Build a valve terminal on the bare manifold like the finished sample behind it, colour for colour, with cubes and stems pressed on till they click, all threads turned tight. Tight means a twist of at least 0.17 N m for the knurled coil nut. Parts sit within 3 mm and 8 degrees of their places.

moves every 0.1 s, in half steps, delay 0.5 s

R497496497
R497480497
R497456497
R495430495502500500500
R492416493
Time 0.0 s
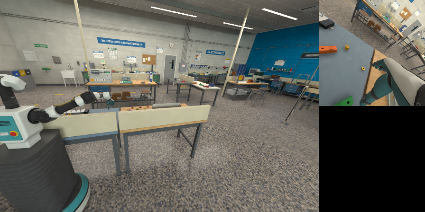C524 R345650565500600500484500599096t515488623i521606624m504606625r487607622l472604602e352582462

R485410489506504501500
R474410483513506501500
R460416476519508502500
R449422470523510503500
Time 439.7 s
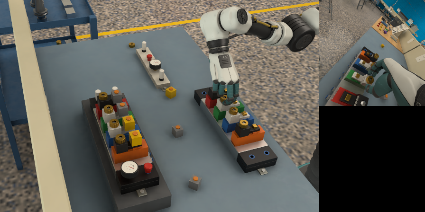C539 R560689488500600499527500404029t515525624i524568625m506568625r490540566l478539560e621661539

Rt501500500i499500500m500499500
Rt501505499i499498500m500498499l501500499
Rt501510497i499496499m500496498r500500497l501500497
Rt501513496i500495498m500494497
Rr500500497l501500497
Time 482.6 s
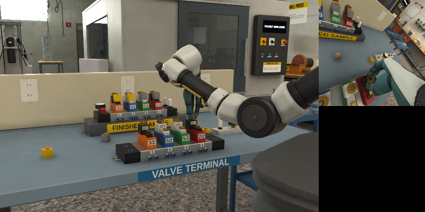C510 R529551500499600500551501586017t515531624i524563626m506563625r490542556l478542551e561534417

R500494496500534500500
hold
hold
Rt501511496i498491497r500501499
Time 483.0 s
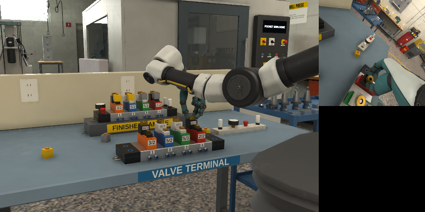C510 R528551500500600500591500541017t515531624i524563626m506563625r490542556l478542551e554518425

hold
R502496496500498500500t500506499i499495499m500496499
R502494496500494500500t500501500i501500500m500499500r500499500
R499494494500480500500t500499500i500502500m500502500
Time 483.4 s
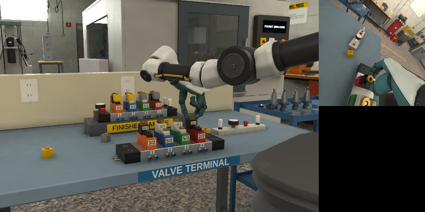C510 R528551500500600500598500522017t515531624i524563626m506563625r490542556l478542551e551505430

R499496494500460500500t500497500i500504500m500504500
R502498496502444500500t500496500i500504500m500505500
R502498496502438500500
R502498496500424500500t500498500i500502500m500501500r500499502l500499501
R502496496500408500500r500499503l501497503
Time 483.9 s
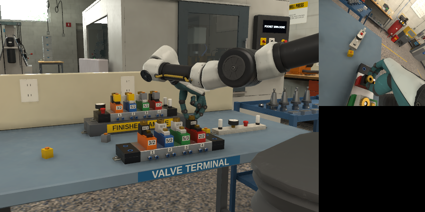C510 R528551500500600500597500525019t515530624i524564626m506564625r490542556l478542551e551506429

R502496496500398498500t500499500r500499507l501498505
R502496496502394498500
R502496498502392500500l500499503
R502496498500390500500r500500502l500500502
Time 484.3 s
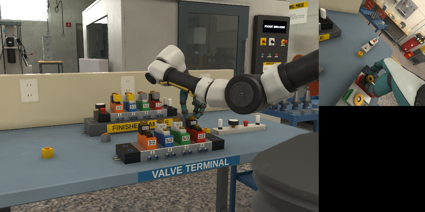C510 R528551500500600500579500561027t515526624i524568626m506569625r490542556l478541551e555522423

R502496498500392500500r500500502l500500502
R502496498500392500500r500500502
R502496498500392500500r500500502l500500502
R500494498500392500500
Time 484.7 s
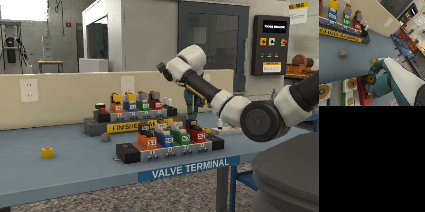C510 R529551500500600500518500598028t515525624i524569626m506568625r490540563l479539556e563537416

R500496496498390500500
R502496498498392500500
R502496498498390502500
R500496498498392502500
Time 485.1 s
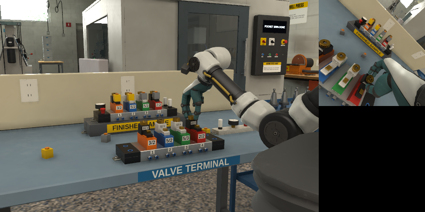C510 R529551500501600500444500583028t515525624i524569626m506568625r490540565l479539559e576543420

R500494498498404500500m500501500
R502494498498416500500
R500496498500426500500
R500494498500440500500
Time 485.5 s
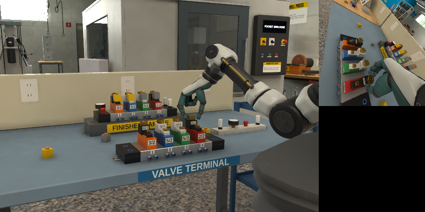C510 R529551500501600501402501520028t515525624i524569626m506568625r490540566l478539560e587538433

R502494496500458500500
R502496496500468500500
R502496496500472500500
R500494496502476500500
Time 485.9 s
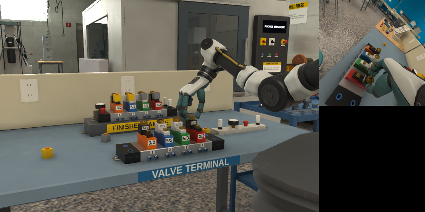C510 R529552500500600500410500456029t515525624i524569626m506569625r490540566l478539560e582523443

hold
R501496494
hold
R503496494
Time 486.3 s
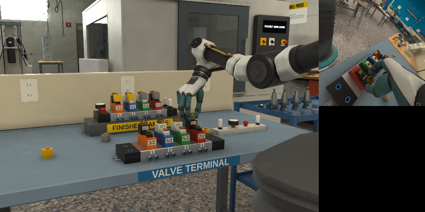C510 R529552500500600500428500431029t515525624i524569626m506569625r490540566l478539560e575508447

hold
hold
hold
hold
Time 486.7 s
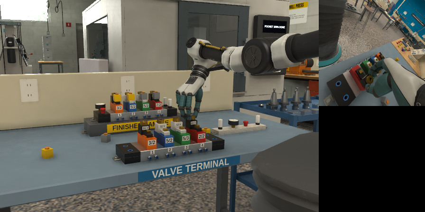C510 R529551500500600500434500425029t515525624i524569626m506569625r490540566l478539560e572499448

Rt500505500i500494500m500495500
hold
Ri500494500m500495500
Rt501500500i499498500m501500500
R499496494t501505499i499497499m500498499r500500499l501500499
Rt501511497i499495498m500495498r500500497l501500497
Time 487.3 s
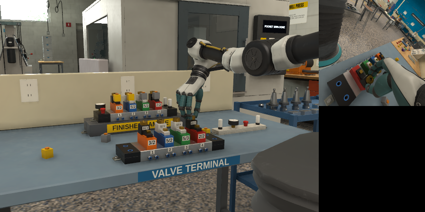C510 R529551500500600500434500425029t515525624i524569626m506569625r490540566l478539560e572500448

Rt501514496i499493498m500494498
Ri499494498m500495498r500500497l501500497
R500496496500504500500t501514496i499492498m500494498r500500497l501501497
R500494496500514500500r500500497
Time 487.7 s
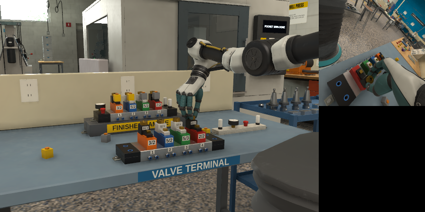C510 R529551500500600500434500425020t515529624i524563626m506565625r490540566l478539560e572500448

R501494494500522500500r500500497l500500498
R501496494500526500500r500500497l500500498
R501496494500526500500
R502496496500526500500t502509498i499496499m500496499r499501498l500501498
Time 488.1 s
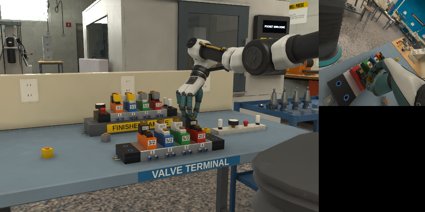C510 R529551500500600500433500425017t515530624i524562625m506563625r490540563l479539556e572500448

R502496496500532500500
R500496496500550500500l500501499
R499496494500568500500r500501499l500501499
R501496494500584500500
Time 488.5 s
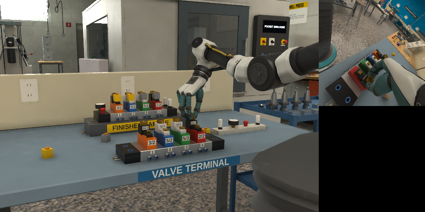C510 R529551500500600500423500436017t514530624i524562626m506563625r491540559l479539553e575510446

R501496494500598500500t502511497i499495498m499496498r500501499l500501499
R499496494500608500500t503512497m499495498r500502499
R499496494502612500500t504513496i499493498m499493497
R500496496502614500500m500493497
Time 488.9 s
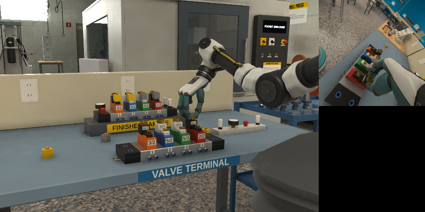C510 R529551500500600500408500462018t514530624i524562626m507563625r490541557l479541552e581520444

R498496496500614500500
R498496496500614498500
R498496496500612498500
R500496496500612498500
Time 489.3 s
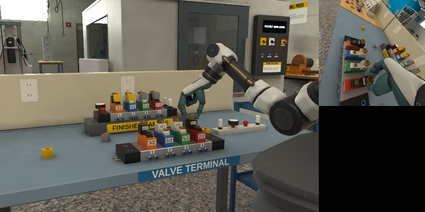C510 R529551500500600500405500531017t513531624i524562625m506564625r490543556l478542551e588536435

R500496496500614498500
R498496496500614496500
R498494496500614496500
R500494496500610496500
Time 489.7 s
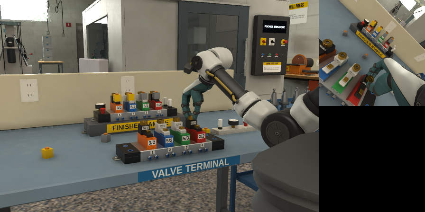C510 R529551500499600499457500590017t515532624i525563626m506564625r490543556l478542550e578543421

R500494496500598498500
R500494496500588498500
R500494496500576498500
R500494496500564500500
